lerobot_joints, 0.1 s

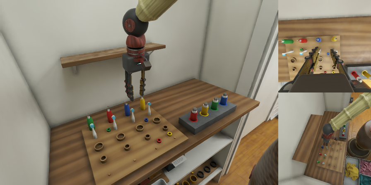R joints -20 14 26 84 -8 48 36, 639 199 153, 17 -4 -98, -19 -98 1, 43. Torso joints 181. Base. Camera 220 510 432, 70 -54 -47, -64 -76 -7
{"j1.pos": -20.5, "j2.pos": 13.8, "j3.pos": 25.8, "j4.pos": 84.3, "j5.pos": -7.6, "j6.pos": 47.6, "j7.pos": 36.0, "grip.pos": 33, "t1.pos": 181.4, "forward.pos": 0.0, "left.pos": 0.0, "turn_left.pos": 0.0}

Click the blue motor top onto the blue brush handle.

{"j1.pos": -21.5, "j2.pos": 18.1, "j3.pos": 24.9, "j4.pos": 79.7, "j5.pos": -8.4, "j6.pos": 47.6, "j7.pos": 37.5, "grip.pos": 33, "t1.pos": 181.4, "forward.pos": 0.1, "left.pos": 0.1, "turn_left.pos": 0.0}
